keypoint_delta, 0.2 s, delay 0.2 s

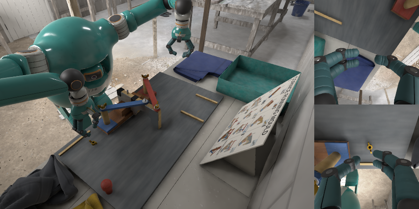R -274 587 507, -1 100 1, -55 0 -83, 26, tips 0 -22 145, 12 21 147, -12 21 147. L 104 482 889, -1 100 -1, -96 -1 28, 28, tips 0 24 129, 12 -22 131, -12 -22 131. Base. Camera 686, -1 67 74, 100 2 0

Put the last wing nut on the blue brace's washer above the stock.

R496530492493499509509499491t500499500i500500500m500500499 L500500500496500502504500499t500500500i500500500m500500500 B500500500
